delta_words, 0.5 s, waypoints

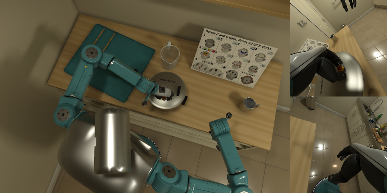R 303 1157 133, -16 95 26, 53 30 -79, 66, tips 15 7 124, 21 88 125, 4 88 125. L 47 1208 372, -1 100 0, -100 -1 -3, 29, tips 15 -25 124, 24 -69 126, 6 -69 125. Base. Camera 1395, -5 95 30, 100 5 0

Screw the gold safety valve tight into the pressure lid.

R right 0 close 1t499499500i500500500m500500500 L right 4 up 1 away 2 ccw 55 open 1t500500500i500500500m500500500 B500500500
